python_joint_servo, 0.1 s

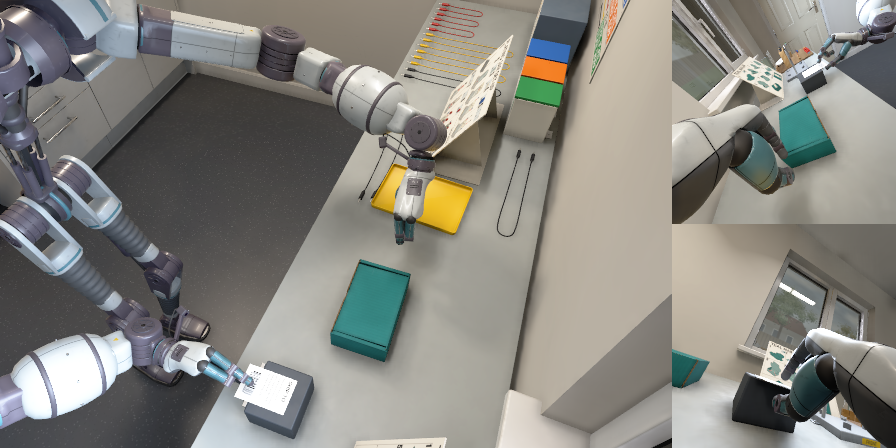R joints 46 54 -82 111 -66 -75 129, 629 -229 857, 88 4 -48, 47 -19 86, 15, tips 22 33 153, 23 83 155, 8 54 93. L joints 81 38 -66 61 108 -67 -68, 837 231 920, 2 -10 -100, -21 97 -10, 8, tips 21 -38 153, 23 -78 155, 9 -54 93. Torso joints 522. Base. Camera 971 -489 1878, -25 56 -79, 92 38 -1
right.servo_j([0.800, 0.951, -1.428, 1.931, -1.156, -1.315, 2.247])
right.gripper.move(0.015)
right.move_thumb(0.022, 0.033, 0.153)
right.move_index(0.023, 0.083, 0.155)
right.move_middle(0.008, 0.054, 0.093)
left.servo_j([1.410, 0.665, -1.153, 1.058, 1.889, -1.164, -1.195])
left.gripper.move(0.008)
left.move_thumb(0.021, -0.038, 0.153)
left.move_index(0.023, -0.078, 0.155)
left.move_middle(0.009, -0.054, 0.093)
torso.move(0.522)
base.move(0.000, 0.000, 0.000)

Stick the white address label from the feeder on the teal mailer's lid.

right.gripper.move(0.008)
right.move_thumb(0.021, 0.038, 0.153)
right.move_index(0.023, 0.079, 0.155)
left.move_middle(0.008, -0.054, 0.092)
